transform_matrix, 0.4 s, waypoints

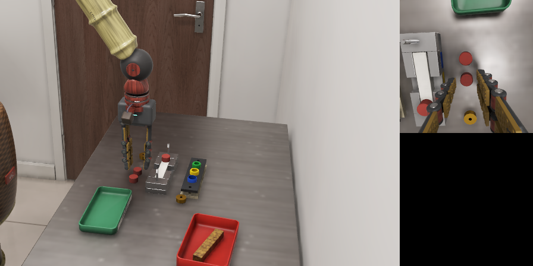R 578 -11 43, 1 0 -100, -100 6 -1, 37. Camera 821 -1220 747, -6 89 -45, 99 9 5
matrix: -0.060 -0.998 0.008 0.578 -0.998 0.060 -0.003 -0.011 0.002 -0.008 -1.000 0.043; gripper: 0.037

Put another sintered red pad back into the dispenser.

matrix: -0.060 -0.998 0.007 0.578 -0.998 0.060 -0.002 -0.011 0.002 -0.007 -1.000 0.027
